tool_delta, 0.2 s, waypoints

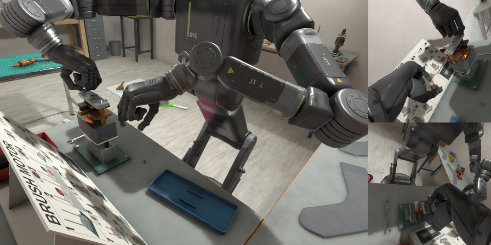R -267 278 595, 0 100 0, 99 0 17, 0, tips 18 34 106, 19 54 108, 7 43 67, -10 40 60, -21 40 54. L -104 286 451, -30 95 -6, 93 31 18, 15, tips 15 -26 124, 15 -68 125, 7 -44 74, -10 -40 66, -21 -39 60. Base. Camera 1303, 3 52 85, 100 -6 0

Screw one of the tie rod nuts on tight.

R500499501500500531500t501507497i501491495m500500497r500501497l500501498 L500500500500500500500t500500500i500501500m500500500r500500500l500500499 B500500500
